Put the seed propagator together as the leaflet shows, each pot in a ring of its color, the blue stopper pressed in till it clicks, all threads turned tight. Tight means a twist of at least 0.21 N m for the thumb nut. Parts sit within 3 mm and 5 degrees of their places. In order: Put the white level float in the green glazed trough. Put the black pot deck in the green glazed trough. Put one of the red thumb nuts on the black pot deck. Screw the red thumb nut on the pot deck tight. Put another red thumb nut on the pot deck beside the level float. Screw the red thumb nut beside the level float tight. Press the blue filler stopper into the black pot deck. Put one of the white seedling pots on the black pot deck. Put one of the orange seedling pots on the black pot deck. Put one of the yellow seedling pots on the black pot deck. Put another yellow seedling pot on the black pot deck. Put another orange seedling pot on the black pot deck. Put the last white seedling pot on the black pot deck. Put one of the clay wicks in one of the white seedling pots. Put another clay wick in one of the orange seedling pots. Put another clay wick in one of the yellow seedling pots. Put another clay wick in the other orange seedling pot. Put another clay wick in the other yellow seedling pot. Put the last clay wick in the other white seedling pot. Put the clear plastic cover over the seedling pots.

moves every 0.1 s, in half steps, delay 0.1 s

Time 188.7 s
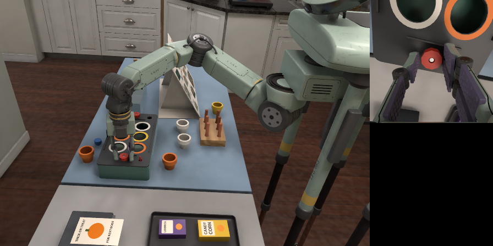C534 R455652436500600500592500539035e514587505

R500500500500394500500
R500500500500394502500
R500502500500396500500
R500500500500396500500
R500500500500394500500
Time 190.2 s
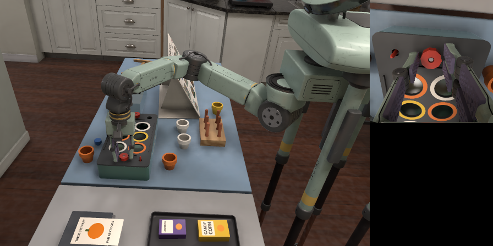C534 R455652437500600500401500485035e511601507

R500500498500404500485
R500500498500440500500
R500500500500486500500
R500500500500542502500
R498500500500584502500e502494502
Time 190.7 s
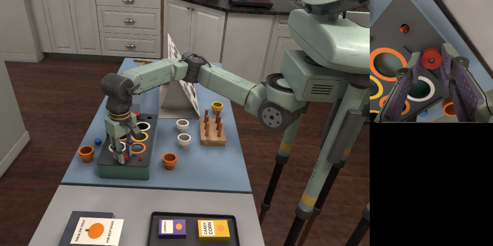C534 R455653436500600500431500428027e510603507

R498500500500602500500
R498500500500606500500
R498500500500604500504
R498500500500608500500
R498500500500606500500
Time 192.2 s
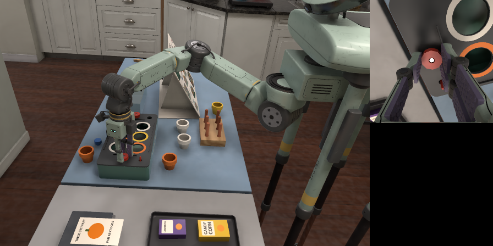C534 R455653436500600500542500591027e513591506

R502500500500540500500
R500500500500524500500
hold
hold
R500500500500502500510
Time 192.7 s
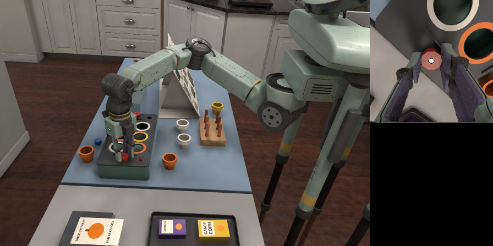C534 R455653437500600500568500573027e513589505

R500500500500502500509
hold
hold
R500496500500500500506
R498476502
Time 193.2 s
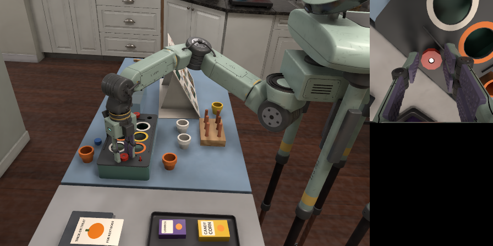C534 R455653436500600500569500573036e513589505

R495458507e504490499
R480452524500498500500
R462458544500494500500
R446466566500490500500
R436474578500490500500
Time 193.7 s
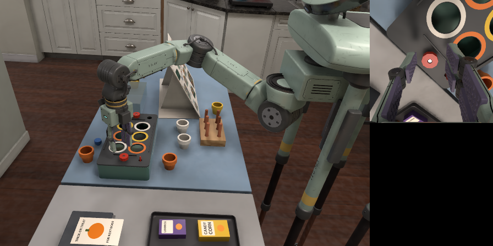C534 R451643442500600500567500574042e514586506

R433480583500490500500
R433486583500488500500
R434490579500490500500
R441496571502490502500
R451510559502492502500
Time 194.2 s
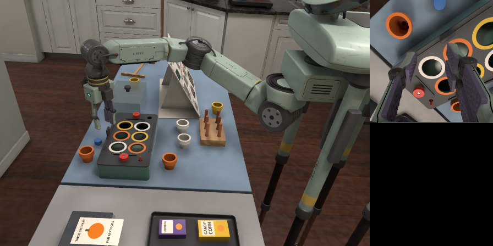C534 R433638464501600499559500580042e512588504

R459528551502492502500
R470546535500494502500
R478556525500494502500
R487560515502494502500
R495552505502494502500
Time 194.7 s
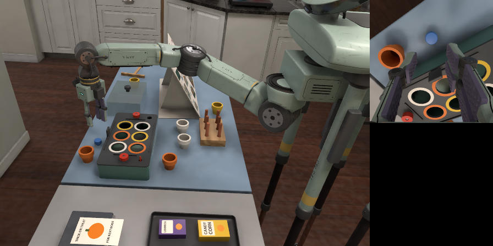C534 R423646476501600499554500584042e509595502

R498534500
hold
hold
hold
hold
R500516498
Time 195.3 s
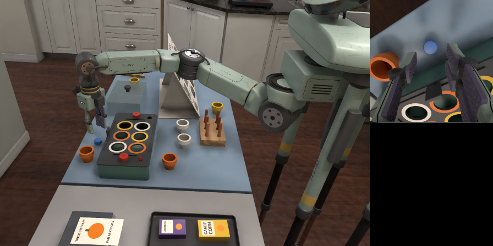C534 R422654477500600500551500586042e508598503

R501532496500498500500
R502548498
R500554498
R500548500
R500536500500498500476
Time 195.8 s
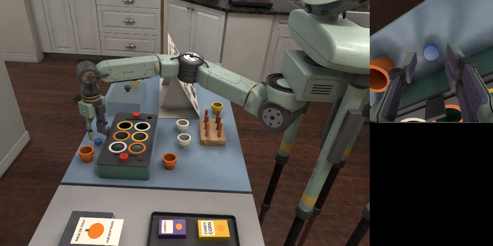C534 R422663476500600500551500586042e508602503

R500520500
R500508500
hold
hold
hold
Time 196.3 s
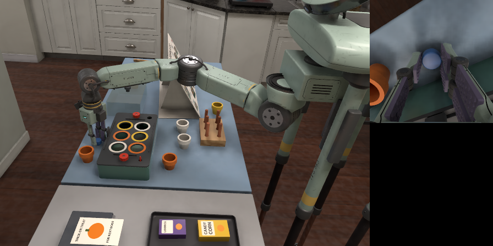C534 R422668476500600500550500587026e508605504

hold
hold
R500474500
R500446500
R500418500
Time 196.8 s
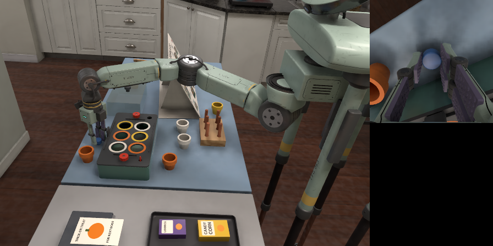C534 R422666476500600500550500587025e508604504

R502406500500502500500
R511412506500506500500
R523428514500512498500
R548458527500526498500
R573478538498540500500
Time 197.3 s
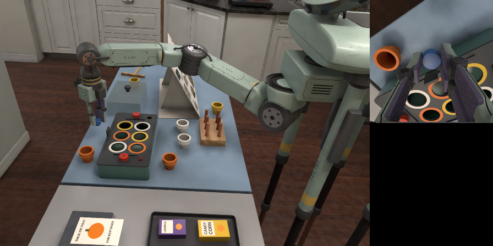C534 R425644478500600500554500584025e511593504

R587490548498546500500
R595494554500550498500
R592496553499550496500
R594498552497552496500e589488555
R596498552498552498500e592490551
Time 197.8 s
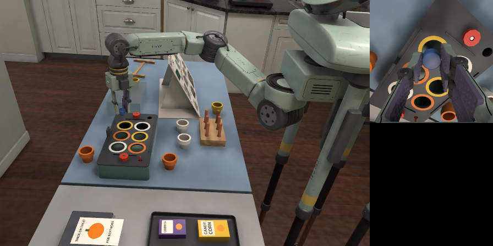C534 R447640490499600500584500554025e532586522

R590496549500548498500
R574496542500540498500
R555498530500530498500
R527500515500516498500
R509500506
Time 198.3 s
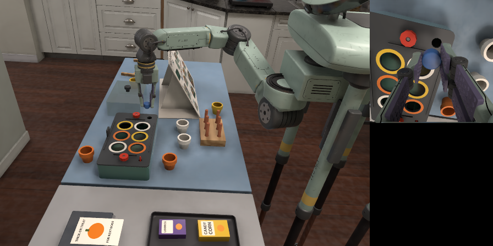C534 R469639502499600500599501517025e554583532

hold
R500502500
hold
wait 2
R500520500
R498542502
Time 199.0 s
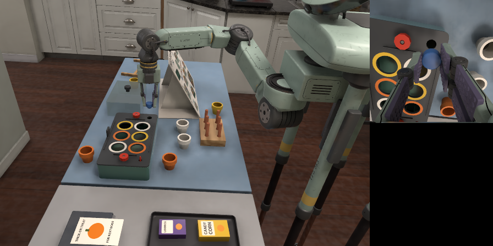C534 R470639503500600500599500515025e555583532

R498554502
R500552500
R500540500
R500528500
R500520500
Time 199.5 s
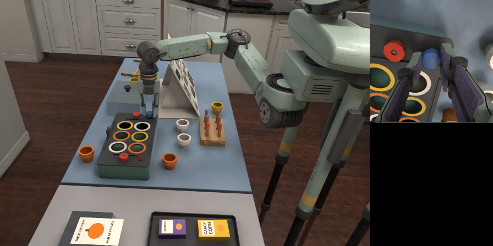C534 R470652503500600500599500515025e555588534

R500516500
R500518500
R500522500
hold
hold
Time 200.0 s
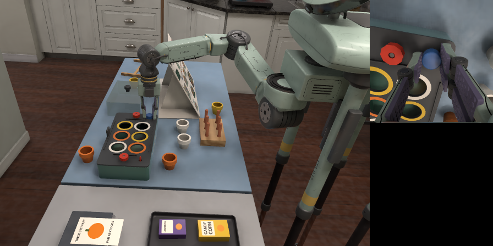C534 R470654503500600500599500515025e555589534

R500514500
R500508500
R500502500
R500496500
hold
R500494500
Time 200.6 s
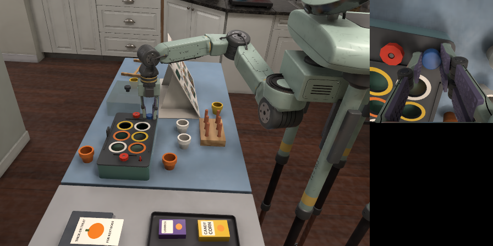C534 R470654503500600500599500515025e555589534

hold
hold
R500494500500502500510
hold
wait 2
R500490500500500500533
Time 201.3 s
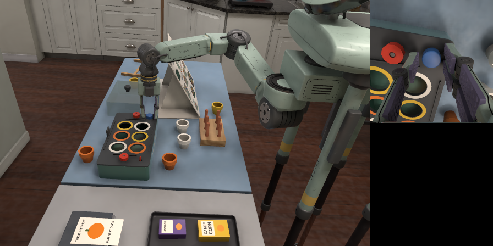C534 R470653503500600500599500514035e555588534

R502470500
R516460501500490500500
R537464501500476500500
R562478502500458500500
R586494503500442498500e576514521
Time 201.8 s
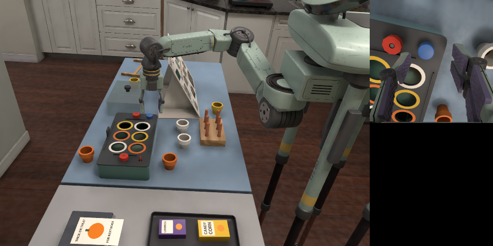C534 R475645503499600500597501526067e562585535

R600506502500432498500e586528523
R603514504500430498500
R590514502500438498500
R572512502500452498500
R545508501500470498500
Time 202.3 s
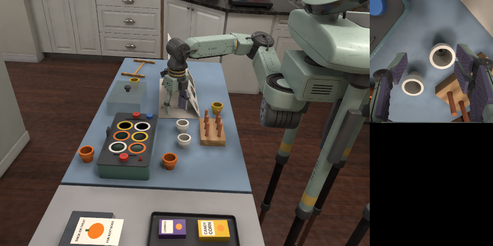C534 R498647504499600500569500572069e582591539

R518504500498486498500
hold
hold
R500516498
R501532496
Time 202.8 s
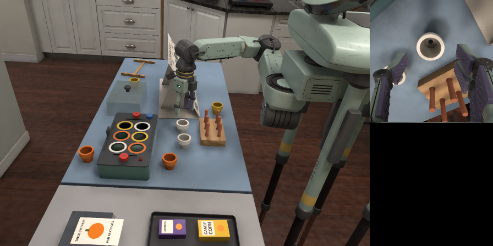C534 R504648504500600500558501582069e587593540

R501548496
R500554498502500500500
R500548498
R500534500500498500478
R500518500
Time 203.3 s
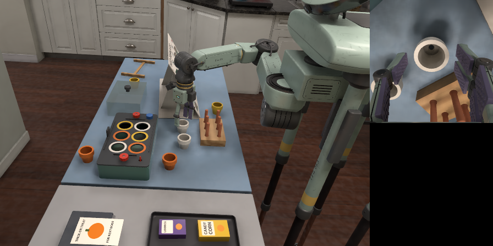C534 R504659503500600500558500582069e586598541

R500508500
hold
hold
hold
hold
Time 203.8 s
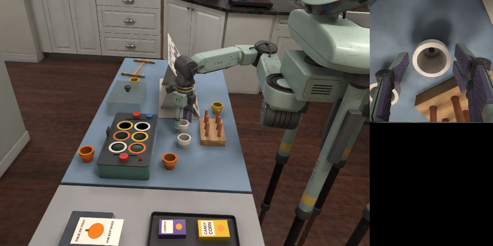C534 R504662503500600500557500582061e586599541

hold
hold
R497480495
R491460486500500500495
R479450468
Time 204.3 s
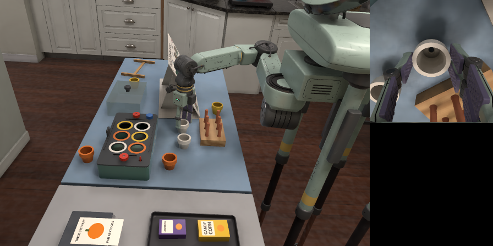C534 R504660503500600500557500582051e586599541

R469450447
R457450429
R452456422
R447460419
R443462420e407474472
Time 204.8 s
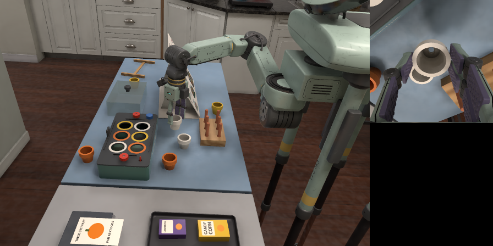C534 R495647488501600500557499582051e570589538

R438466425e406482468
R431470430e409480461
R424474438500502500500
R417476441500502502500
R412482450
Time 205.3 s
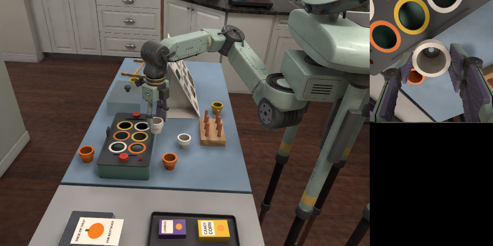C534 R475637466501600500558499582051e539582525

R410486457
R408492459
R411500463
R429512474
R452522483
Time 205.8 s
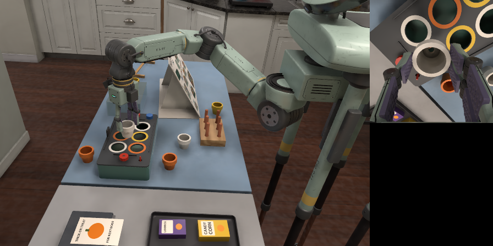C534 R453635455501600500558499581051e522582512

R476516495
hold
hold
hold
hold
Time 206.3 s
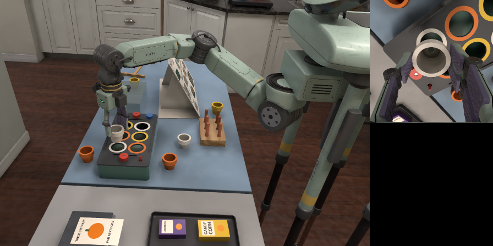C534 R447638453500600500558500581051e518584508

R500520500
R500540500
R500554500
R500560500
R502550500498500500500
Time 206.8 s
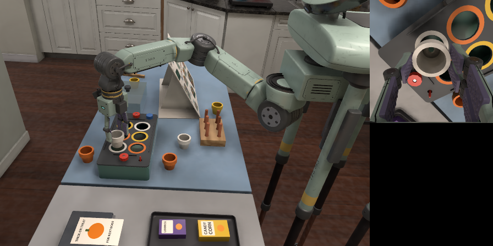C534 R447645453500600500558500581051e517587509

R502534500498500500510
R500518500500500500507
hold
hold
R500500502
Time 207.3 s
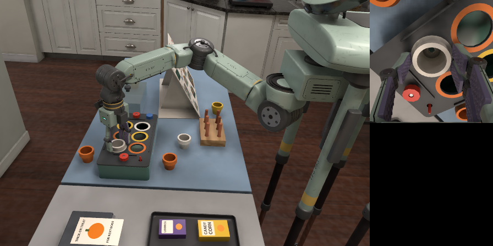C534 R447653453500600500558500581058e516591510

hold
hold
hold
hold
R500480500500500500510
R494460499
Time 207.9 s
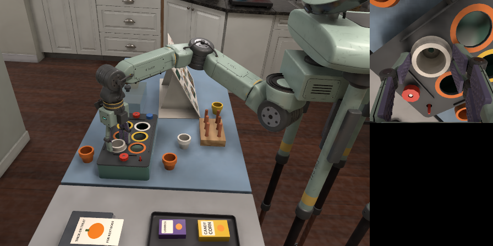C534 R447653453500600500558500581058e517591510

R477454498
R457462499
R433474499
R416488499
R410500498500502500500
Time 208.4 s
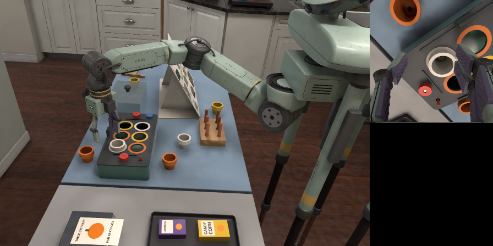C534 R435643453501600500558500581068e512588503

R416510499
R437522501
R463528499
R484518501
R494506501
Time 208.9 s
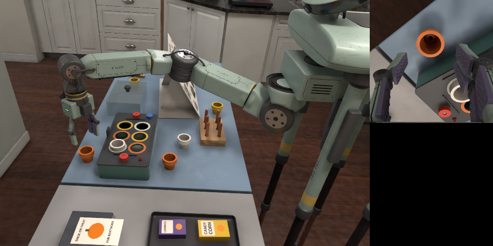C534 R419647452501600499559500581068e501593488

hold
hold
hold
hold
R500516500
R500534498
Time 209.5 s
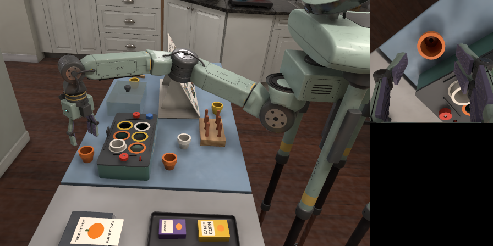C534 R418648453500600500559500581068e501594488

R500548500500498500500
R500552500
R500548500
R500534500500500502478
R500520500
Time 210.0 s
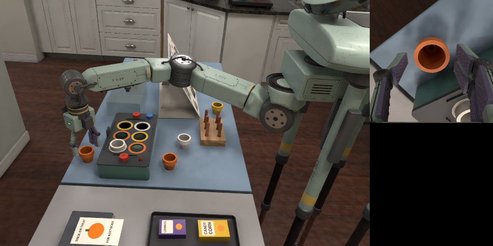C534 R418660452500600500558500582068e501599489

R500508500500500500500
hold
hold
hold
hold
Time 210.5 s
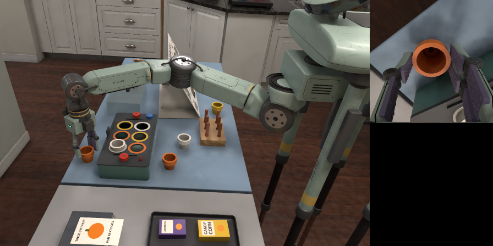C534 R418662452500600500558500581051e501600490

hold
R502476500
R504448499
R512424500500502500500
R522418498
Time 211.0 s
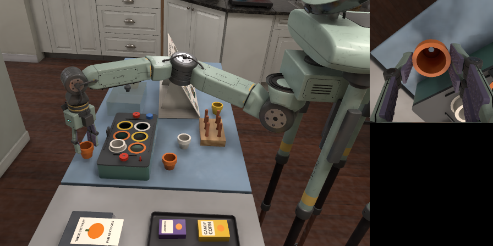C534 R419655452500600500558500581051e501598490

R536426497500504500500
R550440496
R563456499500502498500
R573466506500502498500e541478551
R570476525500502498500
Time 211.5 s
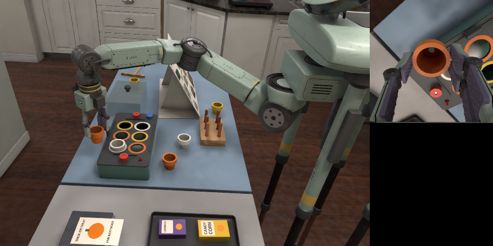C534 R432638452499600500560500580051e508586497

R560480545500504498500
R548488564
R537498574
R526514558500502498500
R516526538
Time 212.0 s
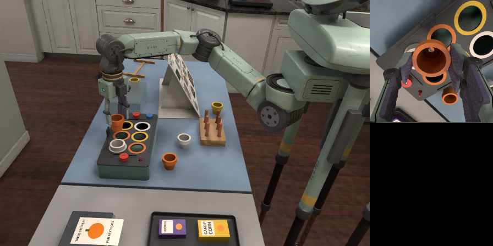C534 R446635466499600500562500578051e522583512

R506520517500502498500
hold
hold
hold
R500520500
R500540502
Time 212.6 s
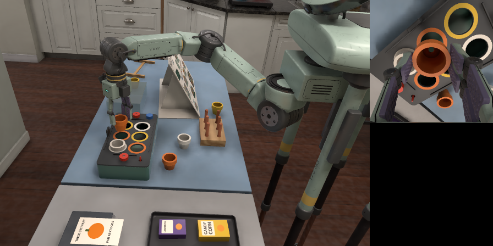C534 R447638470500600500563500578051e524585515

R500554502
R500558500
R500550500
R500532500500500500510
R502518500500500500507
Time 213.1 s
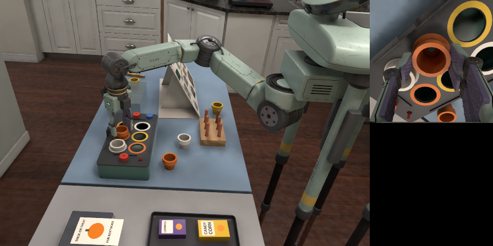C534 R447651470500600500563500578051e524591517

R500506500
hold
hold
R500500500
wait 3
R500482500
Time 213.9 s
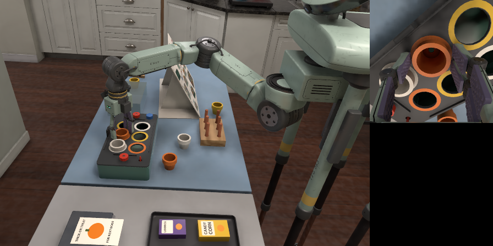C534 R447653470500600500563500578058e524592518

R500462500500500500510
R500444500
R500438500500502500500
R500446498500504500500
R500460498
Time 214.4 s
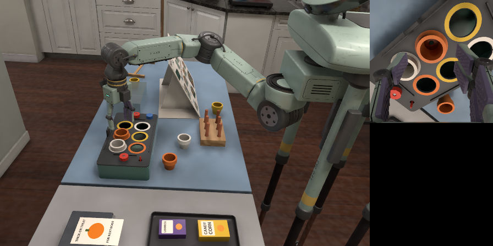C534 R447641470500600500564500577068e525586516

R498478500
R500494500
hold
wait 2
B500497500
B501494499
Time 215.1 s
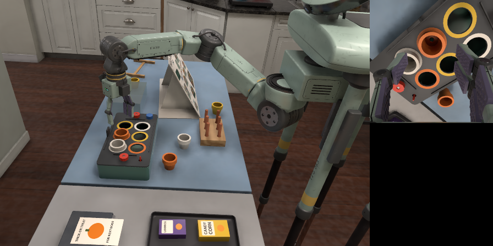C534 R447637470500600500564500577068e525584515

B502491498
B502488498
B503485498
B503483497
B504480496
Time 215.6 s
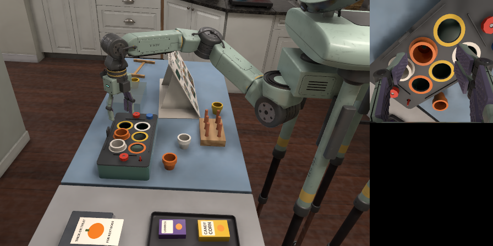C534 R446637477500600500565500576068e524584521

B504477496
B505474496
B505472495
B506470495
B506468495
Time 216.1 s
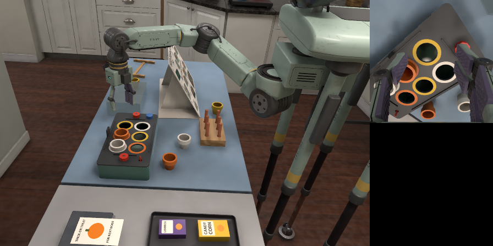C534 R445637494500600500566500575068e523584536

B507465494
B507463493
B507461493
B507460493
B508459493
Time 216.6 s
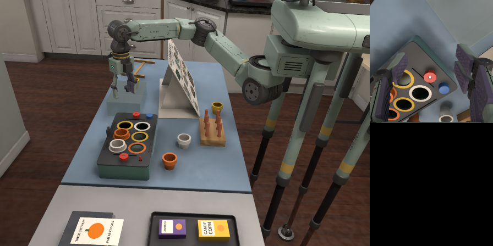C534 R443637519500600500568500573068e522584558

B508458493
B508456493
B508455493
B508455492
B509455492
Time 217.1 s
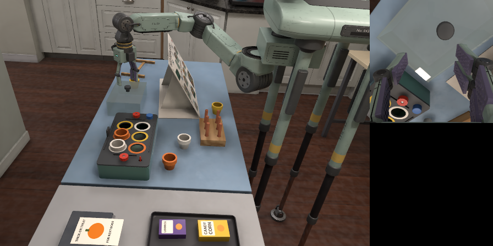C534 R441637548500600500570500572068e522584585

B509455492
B508455493
B508454492
B508455492
B508456492
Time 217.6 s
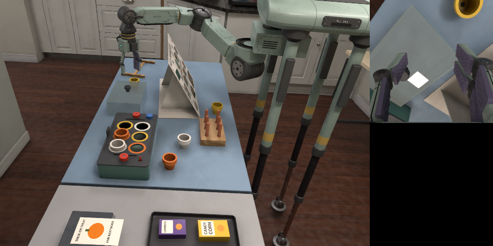C534 R440637579500600500572500569068e522584613

B508458493
B508458493
B508459493
B508460493
B507463494
